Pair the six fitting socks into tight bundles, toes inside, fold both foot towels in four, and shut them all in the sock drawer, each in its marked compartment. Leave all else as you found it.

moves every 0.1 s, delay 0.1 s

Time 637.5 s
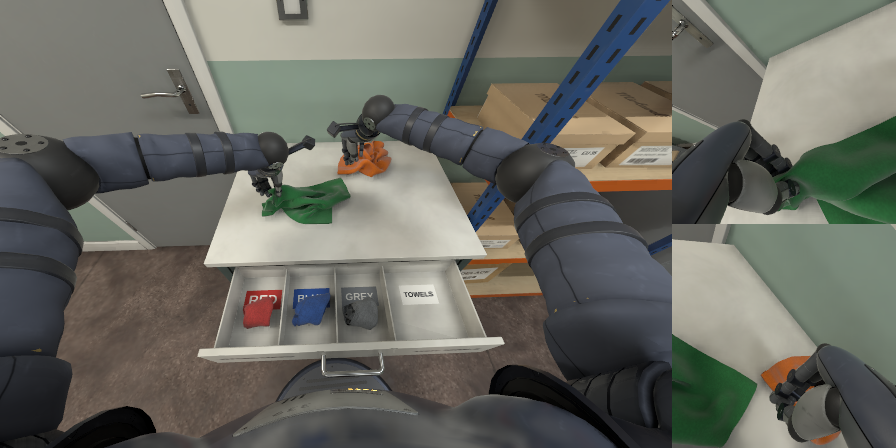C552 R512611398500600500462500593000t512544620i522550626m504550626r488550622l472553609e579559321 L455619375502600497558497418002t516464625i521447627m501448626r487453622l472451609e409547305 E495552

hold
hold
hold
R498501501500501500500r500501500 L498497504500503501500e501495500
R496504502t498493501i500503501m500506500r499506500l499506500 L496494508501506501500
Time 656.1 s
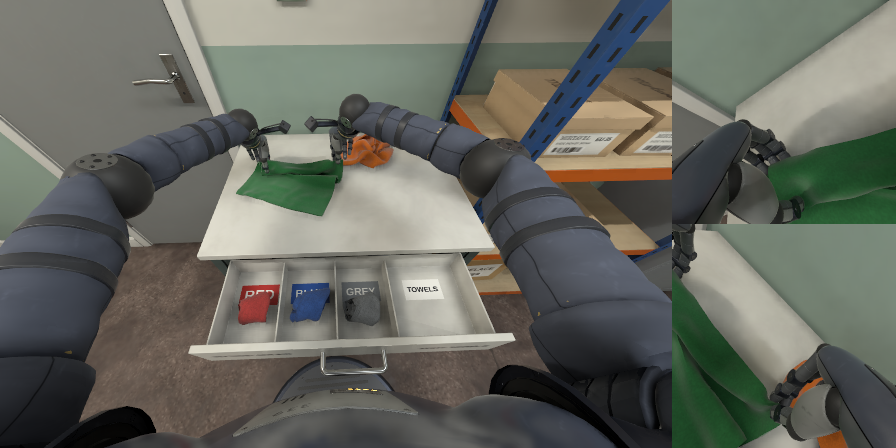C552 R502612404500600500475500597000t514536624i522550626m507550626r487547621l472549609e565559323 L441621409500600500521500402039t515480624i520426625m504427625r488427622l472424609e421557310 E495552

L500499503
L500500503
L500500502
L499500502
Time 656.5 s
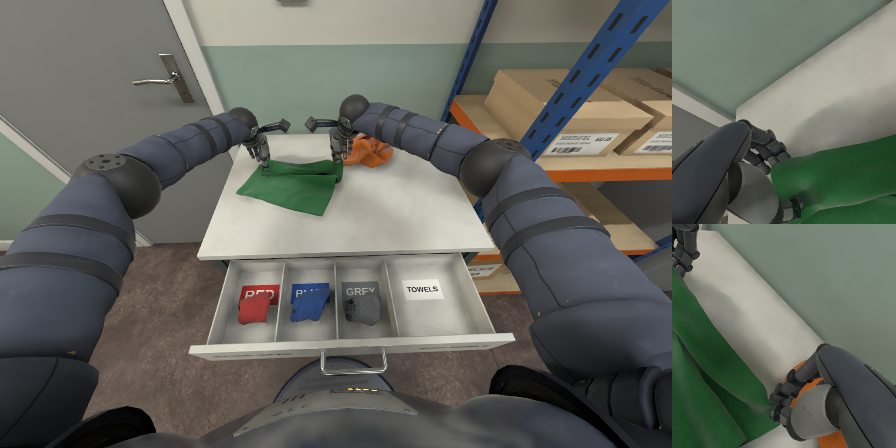C552 R502612404500600500475500597000t514536624i522550626m507550626r487547621l472549609e565559323 L441621410500600500521500402038t515480624i521427625m504427625r488426622l472424609e423558310 E495552

hold
hold
L500499500
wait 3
L500500501t500496500i500504500m500504500r500505500l500505500
hold
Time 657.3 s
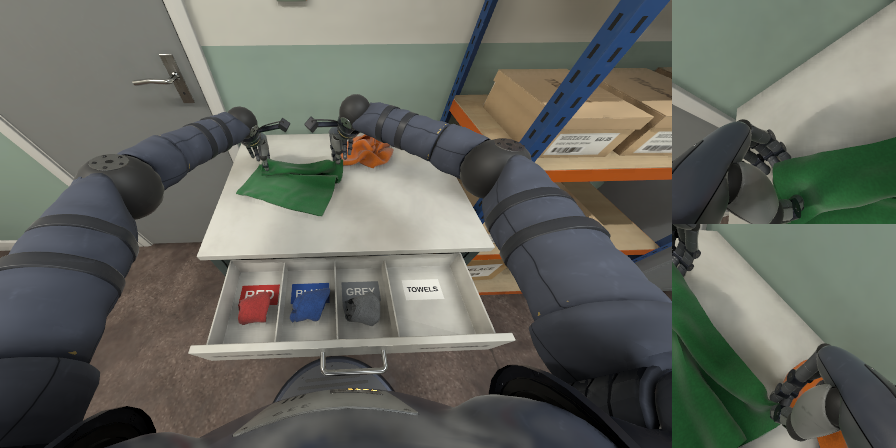C552 R502612404500600500475500597000t514536624i522550626m507550626r487547621l472549609e565559323 L441621410500600500521500402038t515480624i521427625m504427625r488427622l472424609e424558310 E495552

L500500501500500499500i500504500m500504500r500505500l500505500
L500500502t500497500i500504500m500504500r500505500l500505500
L500500502i500504500m500504500r500505500l500505500
L500500502t500497500i500504500m500504500r500505500l500505500
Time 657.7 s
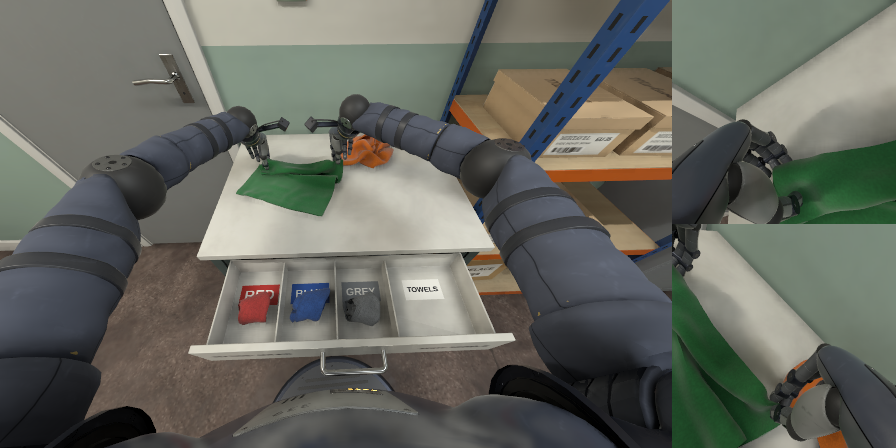C552 R502612404500600500475500597000t514536624i522550626m507550626r487547621l472549609e565559323 L441621411501600500521500402028t515475624i521433625m504433625r488434622l472431609e425559311 E495552

Lt500497500i500504500m500504500r500505500l500505500
L499500501t500497500i500504500m500504500r500505500l500506500
L499500502t500496500i500504500m500504500r500505500l500506500
L499500502i500504500m500504500r500505500l500506500
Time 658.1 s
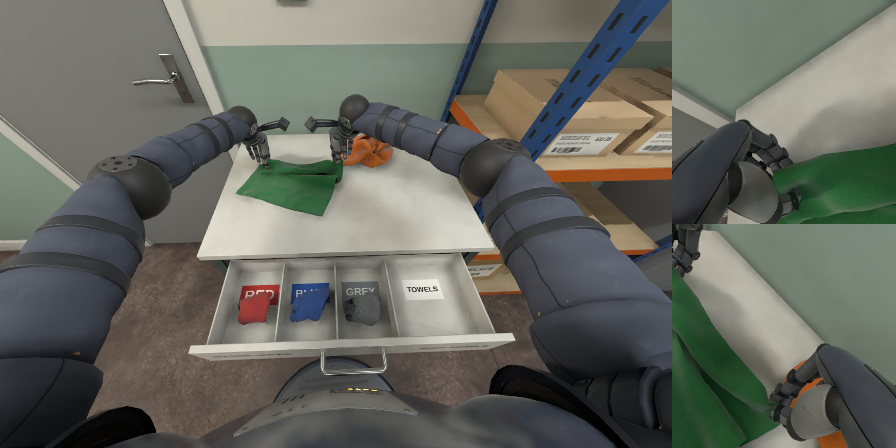C552 R502612404500600500475500597000t514536624i522551626m507550626r487547621l472549609e565559323 L440621412501600500521500402019t515472624i521438625m504438625r488440622l472438609e427559311 E495552

L500500502t500496500i500505500m500504500r500505500l500506500
Lt499496500i500505500m500504500r500505500l500506500
L500500501t499496500i500505500m500504500r500505500l500506500
L499500502t500496500i500505500m500505500r500505500l500506500
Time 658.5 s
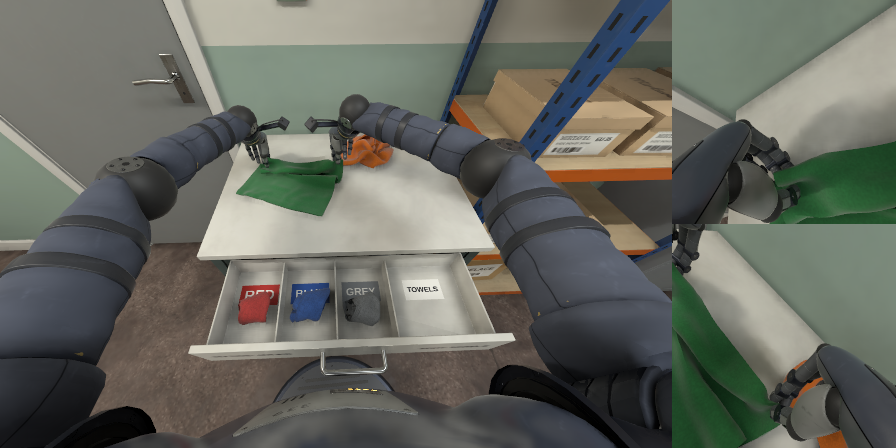C552 R502612404500600500475500597000t514536624i522551626m507550626r487547621l472549609e565559323 L440621413501600500521500402009t515468624i521444625m504443625r488447622l472446610e428560311 E495552

Lt500496500i500505500m500505500r500506500
L500500501t500495500i500505499m500505500
Lt500495500i500506499m500505500
Lt500494500m500505500
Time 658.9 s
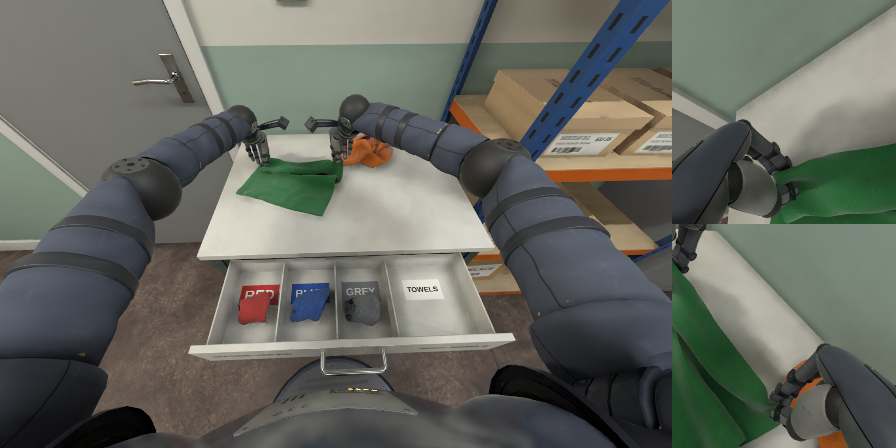C552 R502612404500600500475500597000t514536624i522551626m507550626r487547621l472549609e565559323 L440621413501600500521500402002t515465625i521448626m504449625r488453622l472451610e429560311 E495552

L500500500t500495500m500502500
Lt502482494i499510496m500505497
Lt504468486i498518492m501510495
Lt505459479i497523489m501512494
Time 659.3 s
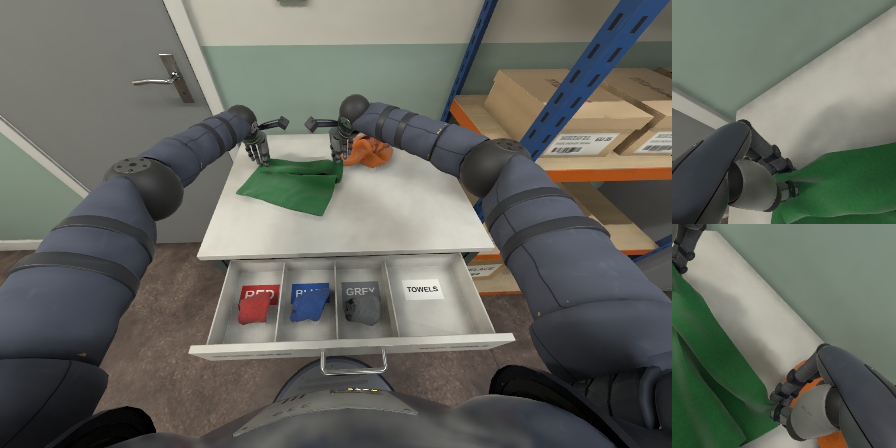C552 R502612404500600500475500597000t514536624i522551626m507550626r487547621l472549609e565559323 L440621413501600500521500402000t515463625i521448626m503451626r488453622l472451610e430560311 E495552

hold
Lm500511494
hold
hold
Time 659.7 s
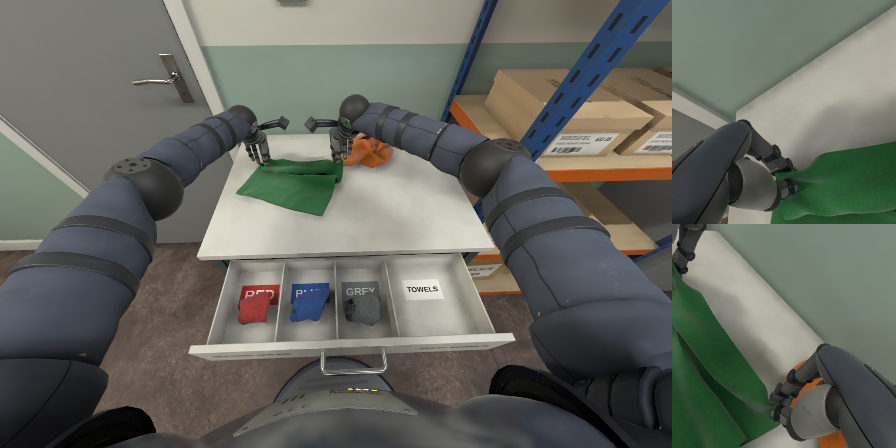C552 R502612404500600500475500597000t514536624i522551626m507550626r487547621l472549609e565559323 L440621413501600500521500402000t515462625i522449626m507452626r488453622l472451610e430560311 E495552

R500499499500501500500 L500499500
R500497498501502500500 L500495500501502501500
R500494498502503500500 L500491500503504501500
R499492497503504500500 L499488499503504500500
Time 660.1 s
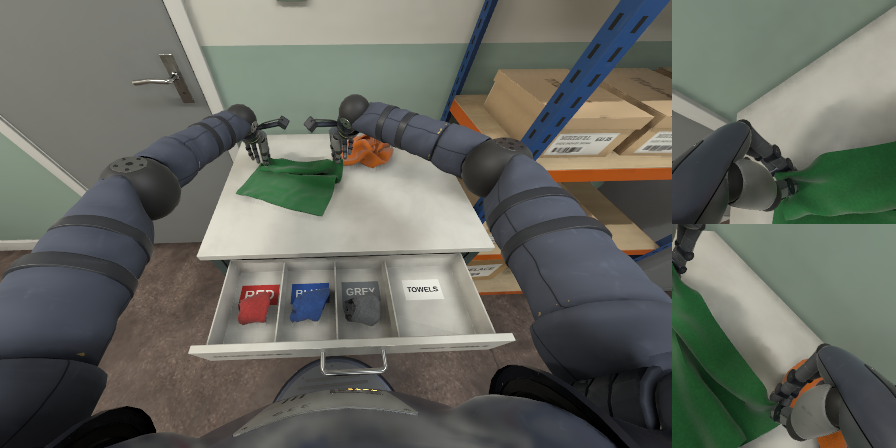C552 R502611404499600502478498597000t514536624i522551626m507550626r487547621l472549609e566559323 L440619414499600502518502402000t515462625i522449626m507452626r488453622l472451610e427559311 E495552

R499491497503505500500 L499487499503504500500
R499491497503505501500 L499486500504505500500
R500491497503506501500 L499487500504506500500
R500491496504506500500 L499486500504506501500
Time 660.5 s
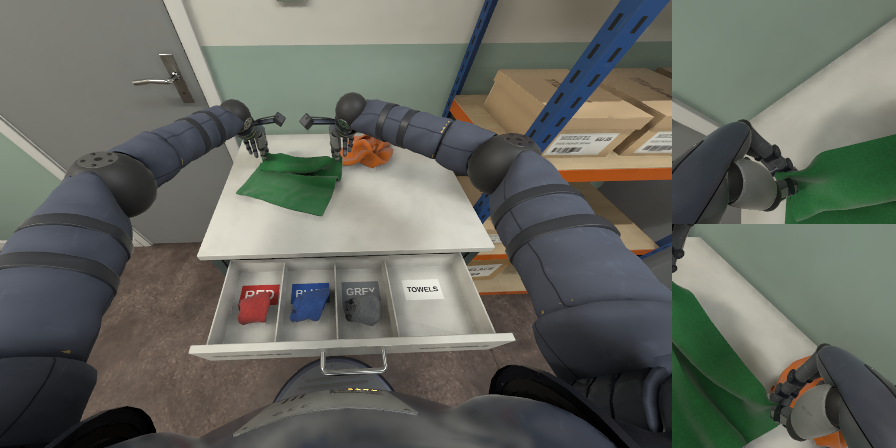C552 R501607403499600507486493599000t514536624i522551626m507551626r487547621l472549609e568557323 L440614414500600507511507401000t515462625i522448626m507452626r488453622l472451610e420556309 E495552

R498490496504506500500 L500485499504506501500
R498489496504506500500 L500484499504506500500e487490496
R498489496504506500500 L498484500504506500500
R499490495504507500500 L498484500504507500500
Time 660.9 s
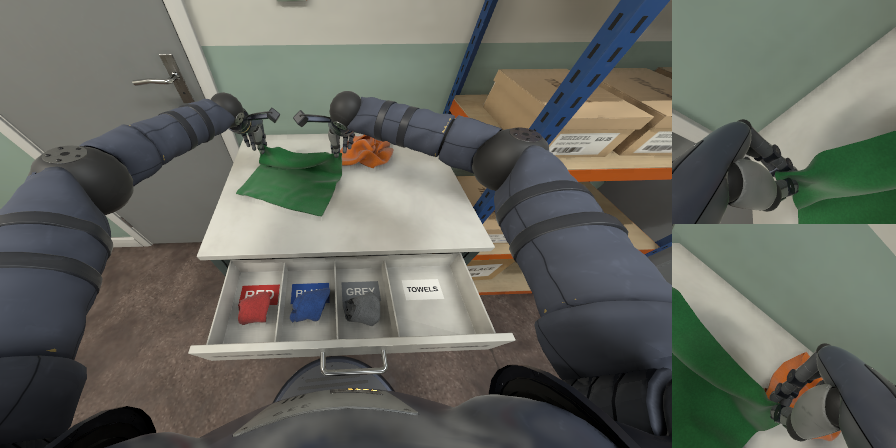C552 R501602401500599513495487599000t514536624i522551626m507551626r487547621l472549609e568554323 L439607414499599513502513401000t515462625i522448626m507452626r488453622l472451610e415552308 E495552

R498489495504508499500t506536482 L499485500504507499500
R498489495504508499500 L499484501504507499500
R497489495504508499500 L499485501504507499500
R498489495504508500500 L499485501505507499500
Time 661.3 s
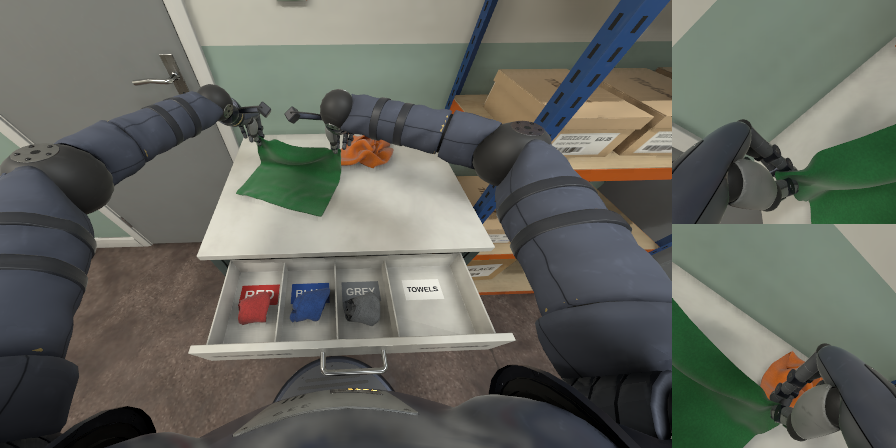C552 R500597399503598520508480598000t514537624i522551626m507551626r487547621l472549609e567552323 L439599415503598520491520403000t516462625i522448626m507452626r488453622l472451610e410551306 E495552

R498488496505507500500 L499485501505507499500
R498489496504507499500 L499486502504507499500
R497490495504507499500 L498487502503506500500
R497491495504507499500 L499488502504506500500
